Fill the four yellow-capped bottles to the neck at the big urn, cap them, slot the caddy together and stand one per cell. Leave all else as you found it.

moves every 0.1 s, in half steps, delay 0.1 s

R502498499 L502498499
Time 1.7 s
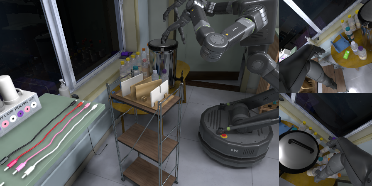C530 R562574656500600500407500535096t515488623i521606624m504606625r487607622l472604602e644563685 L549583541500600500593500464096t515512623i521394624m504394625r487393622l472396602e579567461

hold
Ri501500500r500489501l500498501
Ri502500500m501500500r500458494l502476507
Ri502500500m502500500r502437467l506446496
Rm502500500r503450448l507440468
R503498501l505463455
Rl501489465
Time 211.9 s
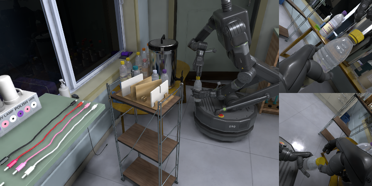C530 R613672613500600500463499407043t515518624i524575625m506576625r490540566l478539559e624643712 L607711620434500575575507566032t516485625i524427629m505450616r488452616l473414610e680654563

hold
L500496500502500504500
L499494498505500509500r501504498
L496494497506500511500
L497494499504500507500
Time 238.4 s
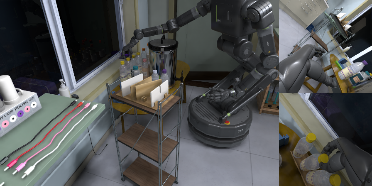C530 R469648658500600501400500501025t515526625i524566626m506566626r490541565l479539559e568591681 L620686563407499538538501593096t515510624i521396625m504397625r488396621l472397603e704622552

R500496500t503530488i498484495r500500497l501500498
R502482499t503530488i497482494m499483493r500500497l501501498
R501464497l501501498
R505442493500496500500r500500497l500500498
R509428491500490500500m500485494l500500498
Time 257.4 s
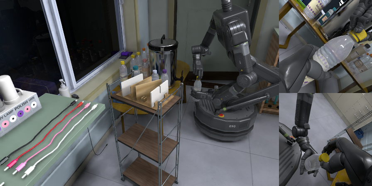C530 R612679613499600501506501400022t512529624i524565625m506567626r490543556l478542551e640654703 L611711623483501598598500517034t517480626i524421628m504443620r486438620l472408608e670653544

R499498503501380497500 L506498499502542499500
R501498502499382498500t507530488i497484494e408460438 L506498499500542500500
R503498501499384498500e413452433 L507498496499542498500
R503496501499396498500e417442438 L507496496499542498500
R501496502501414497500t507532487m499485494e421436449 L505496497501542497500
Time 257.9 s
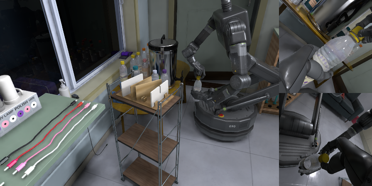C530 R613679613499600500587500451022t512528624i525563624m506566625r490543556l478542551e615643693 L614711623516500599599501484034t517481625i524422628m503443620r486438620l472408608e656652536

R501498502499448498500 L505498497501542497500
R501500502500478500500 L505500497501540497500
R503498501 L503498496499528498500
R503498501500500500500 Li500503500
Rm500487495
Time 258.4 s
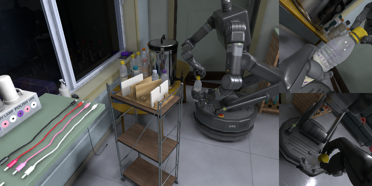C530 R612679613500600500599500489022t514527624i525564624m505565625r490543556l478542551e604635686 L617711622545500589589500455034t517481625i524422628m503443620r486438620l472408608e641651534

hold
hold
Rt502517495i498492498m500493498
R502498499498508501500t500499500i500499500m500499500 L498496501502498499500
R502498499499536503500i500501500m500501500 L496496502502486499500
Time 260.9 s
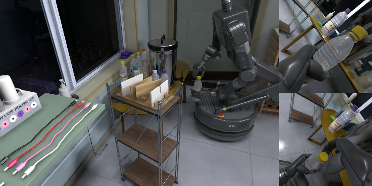C530 R613679613500600500407500462036t515521624i524572625m507572625r490540566l478539560e669660688 L607711620435500576576500565033t518480625i524422628m503443620r486439620l472408608e685652567

hold
hold
L500502500497500499500
L500504500493502499500
hold
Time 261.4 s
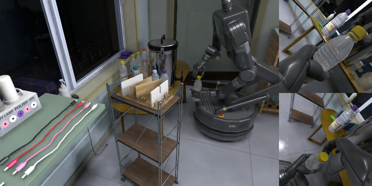C530 R613679613500600500408500462036t515521624i524572625m507572625r490540566l478539560e669660688 L606711620433501575575500567033t518480625i524422628m503443620r486439620l472408608e685652568

hold
L500500500
hold
hold
Rt500506500i500494500m500495500
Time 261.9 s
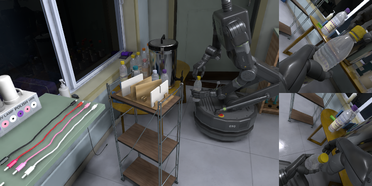C530 R613679613500600500408500462036t515521624i524572625m507572625r490540566l478539560e669660688 L607712620434503575575502566033t518480625i524422628m503443620r486439620l472408608e685652567

Rt500511500i500489500m500489500
Rt500504500i499498500m500499500l500500499
Rt501508498i499497499m500498499r500500498l501501498
Rt501516495i498494498m499495497r500500497l501500497
Rt501517495i499491498m499492497l501501497
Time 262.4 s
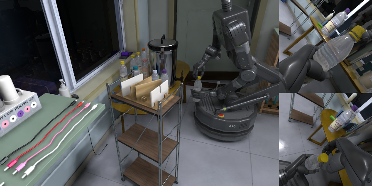C530 R613679613500600500408500462027t515526625i524568626m507568626r490540566l478539559e669660688 L607712620434503575575502566033t518480625i524422628m503443620r486439620l472408608e685652567

R500500500500482500500t501517495i499489497m500490497r500500497 L501500502500508500500
R500500500500452500500m500490497r500500497l500500498 L504500503500522500500
R498498501500420500500l500500498 L504498503500534500500
R498498501500396500500m500492497r500500497l500500498e386476588 L504498503500538500500
R498498501500382500500 L505498504500540500500
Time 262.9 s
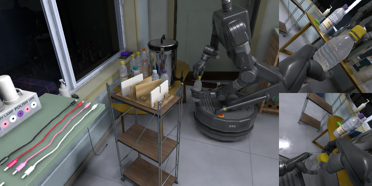C530 R613679613500600500422500438024t516528624i524567625m506567625r490540561l479540555e662659695 L608712621444502583583502556033t518480625i524422628m503443620r486439620l472408608e683653562

R499498503499376498500r500501497l500501498 L506500503500540500500
R501498502499376498500 L508500502498540501500
R500498500499376498500e370444510 L508498502499540498500
R500498500499376498500r499501499l500501498 L507498501499542498500
R500496500500376496500 L507498501500542500500
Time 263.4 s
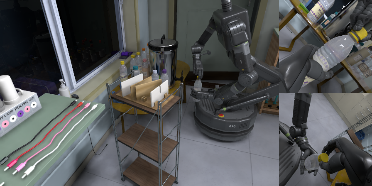C530 R613679613499600501510501401024t516528624i524567625m506567625r491541557l479541552e630648709 L610712622473503596596502526033t518480625i524422628m503443620r486439620l472408608e674653547

R500496500501376497500 L507498501500540500500
R500496500499376498500t500517495i498491498r500501499 L507498501500540500500
R502498499499382498500 L508498498500540500500
R502498499499396498500 L508498498500542500500
R503496501500424500500 L508498498500542500500
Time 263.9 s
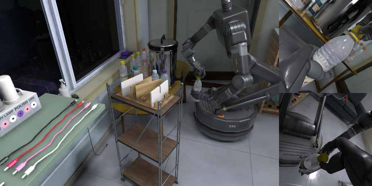C530 R612679613499600500585501448024t516528624i524567625m506567625r490542556l478542551e607636694 L613712623503502600600502496033t518480625i524422628m503443620r486439620l472408608e660652537

R501496502500460500500 L506498499500540500500
L506500499498540501500
L508498498499540498500
L505498497499534498500
hold
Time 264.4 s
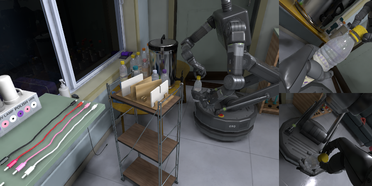C530 R612679613500600500599500489024t516528624i523567625m506567625r490543556l478542551e602633686 L616712622536503593593503464033t518480625i524422628m503443620r486439620l472408608e644651534

hold
hold
R503498501 L501498502500500500500
hold
R504498500t499517495r500501500
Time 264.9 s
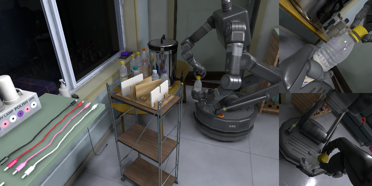C530 R612679613500600500599500489024t516528624i523567625m506567625r490543556l478542551e602633686 L617712621547503588588502453033t518480625i524422628m503443620r486439620l472408608e641650534

hold
R504498500
hold
hold
hold
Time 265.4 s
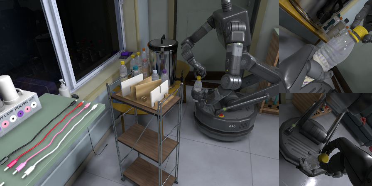C530 R613679613500600500599500489024t515528624i523567625m506567625r490543556l478542551e603633686 L617712622546502589589503454033t518480625i524422628m503443620r486439620l472408608e641651534

Rt499509498i500495499m500496499
R503498501500506500500t501500500i500499500m500499500 L500498500499498498500
R503498501500534500500t500499500i500501500m500501500 L498498501499486498500
R501498502500566500500t500499500i500502500m500502500 L495498503500472500500
R502498504498594501500t500500499i500503500m500503500 L494498506500464500500
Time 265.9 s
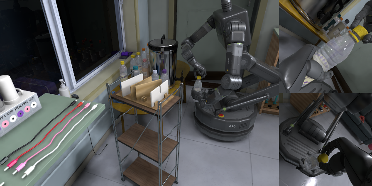C530 R613679613500600500598500481027t515525625i524567626m506567625r490543556l478542551e603634688 L617712621543502590590502456033t517480625i524422628m503443620r486439620l472408608e642651534

R502498504498612501500t500499500i500503500m500503500 L493498504499460498500
R501498502500620500500t501498500i500504500 L494498501499460498500
R501498502500622500500e590544568 L494498501499460498500
R503498501498624501500 L495498503500460500500
R503500501499624503500 L494498501500460500500
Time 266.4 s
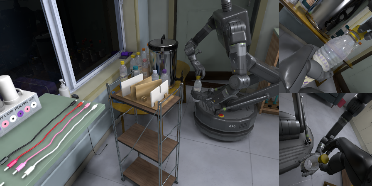C530 R613678613500600501547500412034t515522625i524572626m506570625r490543556l478542551e618642706 L614712622513503599599502487033t518480625i524422628m503443620r486439620l472408608e657652536

R500498500499624503500m500501500r500498503l500499503 L494498501500460500500
R500498500499624503500t500499500r500499503 L493498499500460500500
R500498500500624500500i500499500r500498507l501498506 L496500500500460500500
R500498500500622500500m500501500r500500504l500499503 L495500498500460500500
R498498501501610502500r500500503 L495498498500460500500
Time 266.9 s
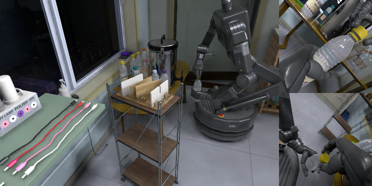C530 R613679613501600500449500414035t515522624i524572626m506571625r490542560l478540554e648655705 L611712622480503598598502520033t518480625i524422628m503443620r486439620l472408608e671653545

R500498500502592504500r500500502l500500502 L492498498500458500500
R501498502502558504500 L493498499500460500500
R501498502503526501500r500500502 L492500498500460500500
Rr500500502l501500502 L494500497500460500500
Rr500499501 L494500497499462498500
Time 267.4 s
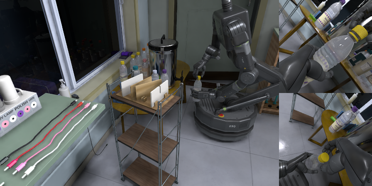C530 R613678613500600499408500460036t515521624i524572626m506572625r490541564l478539558e667660689 L608712621451503587587502549033t518480625i524422628m503443620r486439620l472408608e682653559

Rr500499501 L496498497499476498500
L497498499500488500500
hold
hold
hold
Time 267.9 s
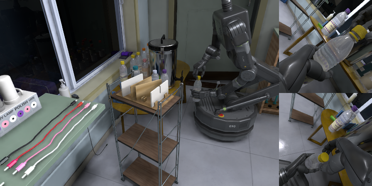C530 R613678613500600500408500461036t515521624i524572626m506572625r490540566l479539559e667660689 L606712620433503574575502567033t518480625i524422628m503443620r486439620l472408608e685652568

hold
hold
R497500499
R496500500
hold
